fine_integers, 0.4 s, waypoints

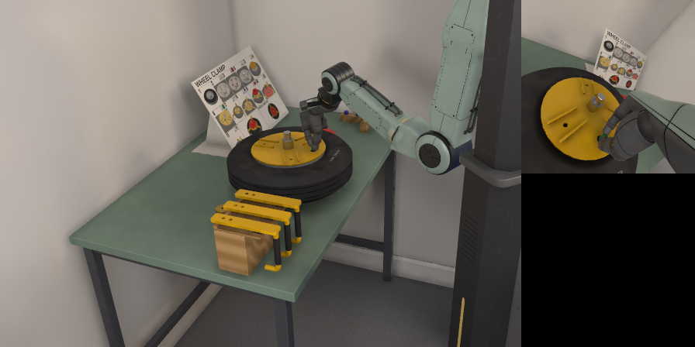R 567 153 897, 0 0 -100, 100 5 0, 0, tips 21 43 149, 22 70 150, 8 54 83, -13 50 75. Base. Camera -878 754 1647, 84 -25 -47, -33 -94 -8
56712,15313,89747,21672,22710,40,0,2094,4289,14879,2234,6970,15005,801,5396,8346,-1342,5023,7467,0,0,0

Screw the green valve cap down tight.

56703,15409,89799,21675,22711,43,673,1826,3877,14825,2571,7426,15009,800,5389,8271,-1340,5022,7434,-22,0,-1
